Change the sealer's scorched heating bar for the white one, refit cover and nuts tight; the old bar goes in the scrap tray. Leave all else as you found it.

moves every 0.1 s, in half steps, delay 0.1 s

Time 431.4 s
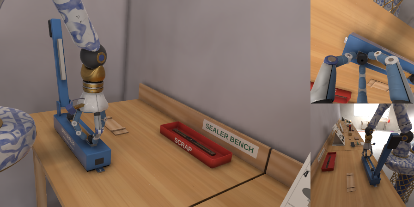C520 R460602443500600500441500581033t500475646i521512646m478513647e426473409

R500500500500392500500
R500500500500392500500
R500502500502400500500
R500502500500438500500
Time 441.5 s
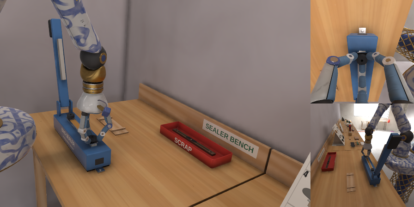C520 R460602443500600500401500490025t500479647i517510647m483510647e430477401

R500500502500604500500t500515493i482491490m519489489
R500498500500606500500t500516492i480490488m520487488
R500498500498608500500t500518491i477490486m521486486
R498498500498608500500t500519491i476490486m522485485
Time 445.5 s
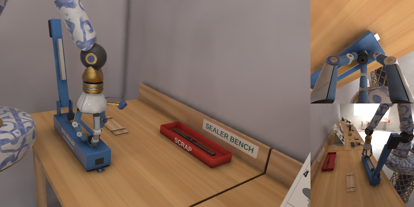C520 R460603443500600500447500415029t500477647i519513647m484514646e415472440

Rt500487500m486505500
Rt500492500
hold
R500498500
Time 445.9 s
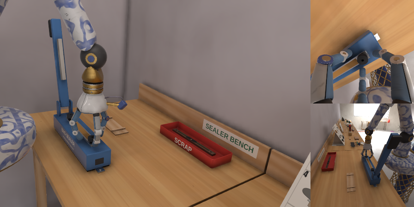C520 R460603443500600500447500415057t500463647i532519647m469519646e416472440

R500484500m499500500
R500464498
R500450498500486500500
R500444500500468500500
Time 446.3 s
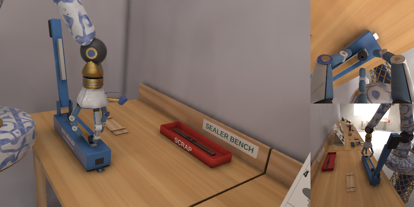C520 R460597443500600500448500414059t500462647i532519647m468519646e413470438

R500444500500446500500
R500448502500428502500
R502448500500420502500
R502450500500418500500
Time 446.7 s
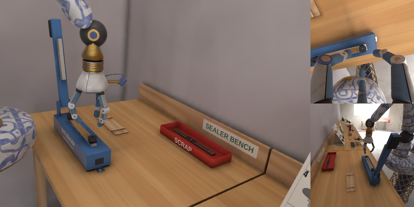C520 R460585443500600500490500400059t500462647i532519647m468519646e404466430

R500452500500420500500
R500454500500426502500
R500462500500438502500
R500468500500448500500
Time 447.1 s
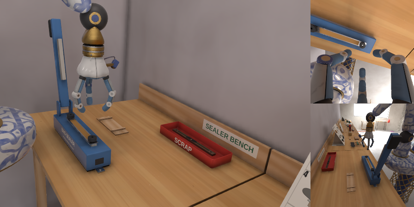C520 R460575443500600500547500412059t500462647i532519647m468519646e398463424

R502476500500460500500
R500484500500472502500
R500490500500484502500
hold
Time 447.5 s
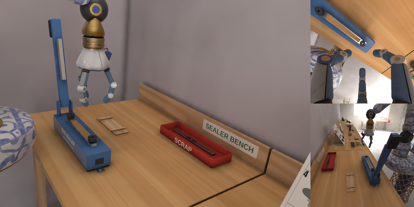C520 R460570443500600500569500428059t500462647i532519647m468519646e396463421

hold
hold
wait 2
R500502500
hold
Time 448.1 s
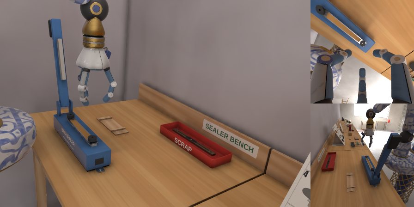C520 R460570443500600500570500428059t500462647i532519647m468519646e396463421

hold
hold
hold
hold
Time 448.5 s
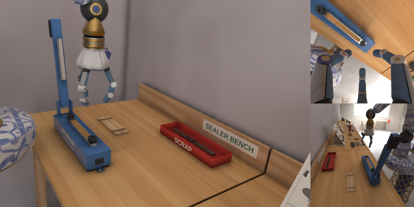C520 R460570443500600500570500428059t500462647i532519647m468519646e396463421

hold
hold
hold
hold
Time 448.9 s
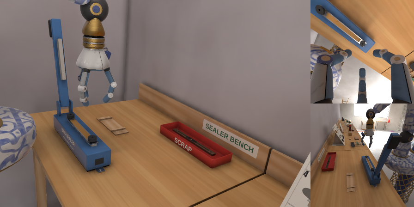C520 R460570443500600500570500428059t500462647i532519647m468519646e396463421

done
